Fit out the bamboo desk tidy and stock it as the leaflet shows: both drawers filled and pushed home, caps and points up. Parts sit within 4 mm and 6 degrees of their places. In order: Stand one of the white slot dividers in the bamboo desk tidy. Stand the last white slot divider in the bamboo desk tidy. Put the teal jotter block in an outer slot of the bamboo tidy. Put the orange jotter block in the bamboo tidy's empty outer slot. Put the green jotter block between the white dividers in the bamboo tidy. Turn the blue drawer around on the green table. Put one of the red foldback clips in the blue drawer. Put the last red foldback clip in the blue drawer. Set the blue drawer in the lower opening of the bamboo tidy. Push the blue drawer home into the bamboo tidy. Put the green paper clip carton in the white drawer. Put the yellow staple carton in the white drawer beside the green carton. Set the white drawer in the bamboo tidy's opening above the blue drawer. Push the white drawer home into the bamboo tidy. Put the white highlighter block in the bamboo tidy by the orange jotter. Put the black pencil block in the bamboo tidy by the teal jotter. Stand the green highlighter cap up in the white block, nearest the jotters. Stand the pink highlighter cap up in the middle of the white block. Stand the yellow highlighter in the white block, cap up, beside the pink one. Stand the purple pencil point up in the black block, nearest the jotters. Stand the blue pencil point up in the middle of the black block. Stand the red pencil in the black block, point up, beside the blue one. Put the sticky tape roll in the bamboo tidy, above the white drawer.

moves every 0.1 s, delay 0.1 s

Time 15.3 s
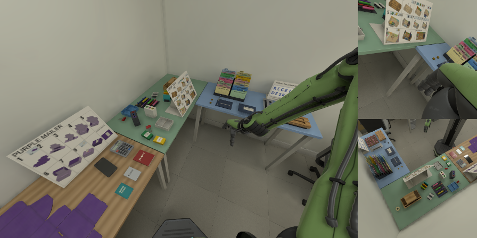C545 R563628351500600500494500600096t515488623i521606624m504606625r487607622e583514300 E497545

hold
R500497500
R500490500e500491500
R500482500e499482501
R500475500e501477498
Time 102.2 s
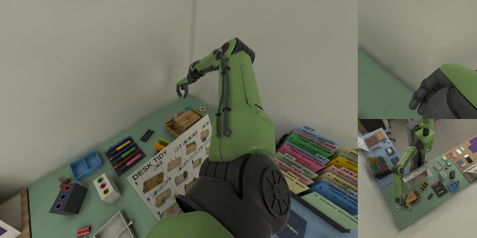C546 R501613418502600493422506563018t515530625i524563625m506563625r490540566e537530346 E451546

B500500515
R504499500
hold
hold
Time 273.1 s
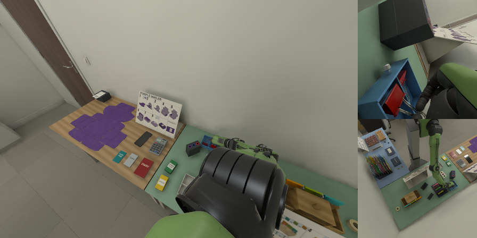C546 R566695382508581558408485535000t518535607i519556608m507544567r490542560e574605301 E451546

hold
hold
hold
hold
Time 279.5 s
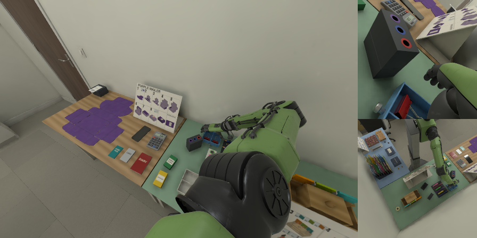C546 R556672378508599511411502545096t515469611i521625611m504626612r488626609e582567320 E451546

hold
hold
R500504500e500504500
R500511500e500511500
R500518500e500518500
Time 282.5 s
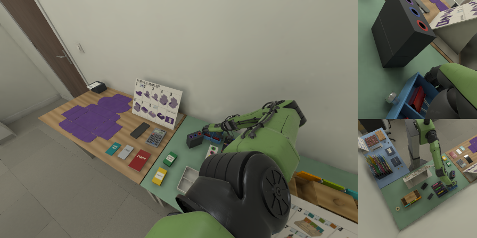C546 R556672378509599511411503545096t517476616i521618616m504616620r487616617e582566321 E451546

R499500500t496507503i500486506m501489503r501490503
R499497500e501498498
R499491500t495506502e501493498
R499485500e501486498
R500479499e500481500
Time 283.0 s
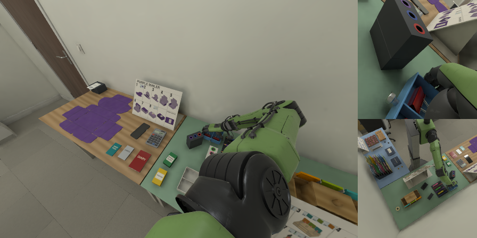C546 R556672378509599511411503545096t517475616i521617617m504616620r488615617e582567320 E451546

R500474499t493506501i500486505e499477502
R500470499e497474504
R500472499t493504500m501489502e498475503
R500475499e499477501
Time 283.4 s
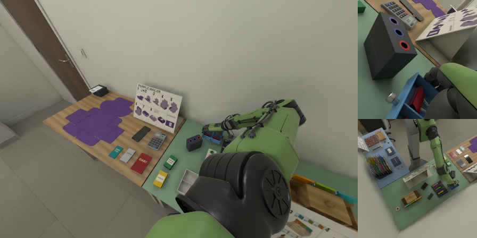C546 R556671378508599510411503545096t517476616i521617617m504616620r488615617e582567321 E451546

R500475498e500478501
R499475497e500478501
R499475498i500485505r501489504e500478500
R500475498e499478501
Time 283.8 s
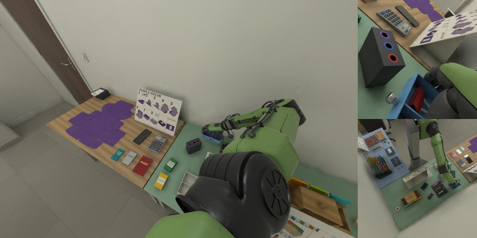C546 R556671378508599510411503545096t516475615i521617617m504616620r488615617e582567321 E451546

R500475498e500478500
R500475498e500478501
R500475498t495504501m500488502r501488504e500478501
R500476498e500478500
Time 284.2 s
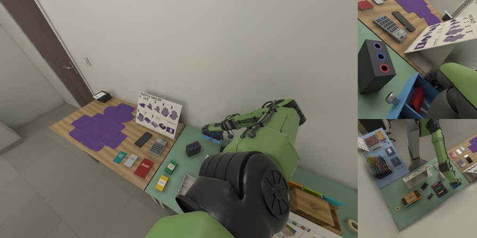C546 R556671378508599510411503545096t516475615i521616617m504616620r488615617e582567321 E451546

R500475498e500478501
R500474498e499477501
R500477498e500479500
R500482498e502482496
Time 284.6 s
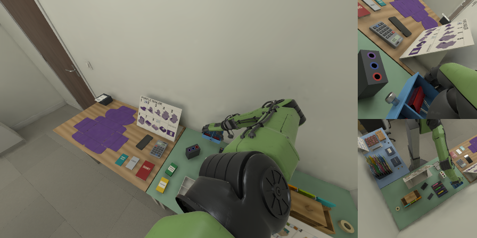C546 R556671378508599510411503545096t516475615i521616617m504615620r488615618e582567321 E451546

R500488498e502489497
R500494499
hold
hold
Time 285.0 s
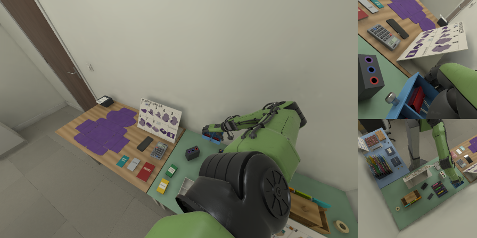C546 R556672378508599511411502545096t516475615i521616617m504615620r488615618e582567321 E451546

hold
B500500497
B500500489
B500500479
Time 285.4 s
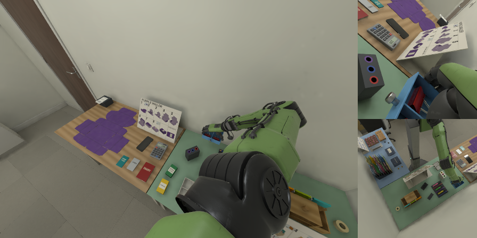C546 R556672378508599511411502545096t516475615i521616617m504615620r488615618e582567320 E451546

R501500500 B500500470
Rt495505502i501486506m500489503r501487504 B500500462
R501500500 B500500455
B500500448
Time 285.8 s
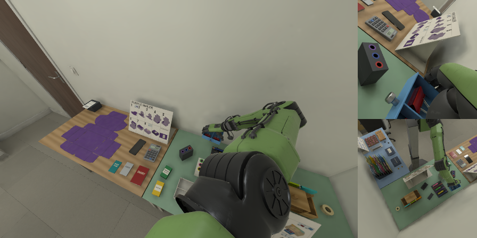C546 R556672378508599511411502545096t517475616i521616617m504615620r488614618e581567322 E451546

B500500441
B500500435
R501500499 B500500431
B500500427
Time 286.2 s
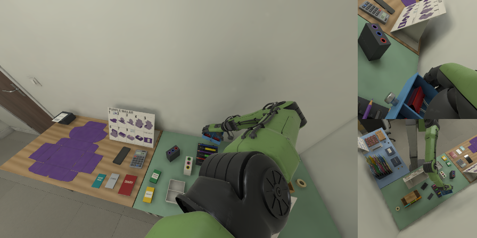C546 R556672378508599511411502545096t517475616i522617617m504615621r488614618e580567322 E451546

R500500500500501500500 B500500423
B500500421
B500500420
R500499499 B500500419
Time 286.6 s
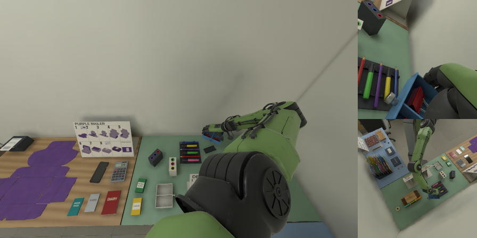C546 R556673378508599511411502546096t517475616i522617617m504615621r488614618e582567320 E451546

B500500418
B500500420
Rt493506501i500484505m501489502r501488504 B500500423
B500500427
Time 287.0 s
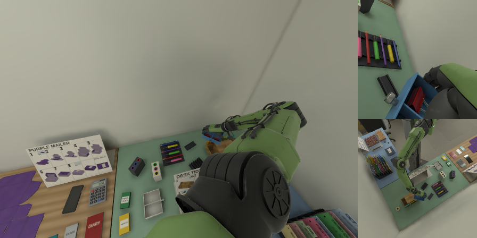C546 R556673378508599511411502546096t517475616i522617617m504615621r488614618e579567322 E451546

B500500431
R499499500 B500500436
B500500442
B500500449
